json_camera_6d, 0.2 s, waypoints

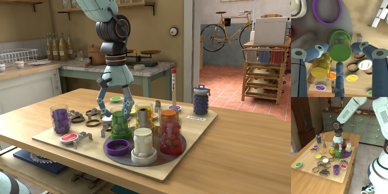R -79 46 761, 5 95 30, -63 -21 75, 52, tips 0 -34 147, 31 18 146, -27 16 146. Base. Camera 366, -4 -95 -30
{"arm": {"position": [-0.079, 0.046, 0.761], "rotation": [-0.777, 0.225, -0.588, -0.628, -0.207, 0.750], "gripper": 0.052, "thumb": [0.000, -0.034, 0.147], "index": [0.031, 0.018, 0.146], "middle": [-0.027, 0.016, 0.146]}, "base": [0.000, 0.000, 0.000]}

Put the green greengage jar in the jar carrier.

{"arm": {"position": [-0.079, 0.050, 0.763], "rotation": [-0.777, 0.225, -0.588, -0.628, -0.207, 0.750], "gripper": 0.037, "thumb": [0.000, -0.020, 0.143], "index": [0.013, 0.008, 0.141], "middle": [-0.011, 0.008, 0.140]}, "base": [0.000, 0.000, 0.000]}
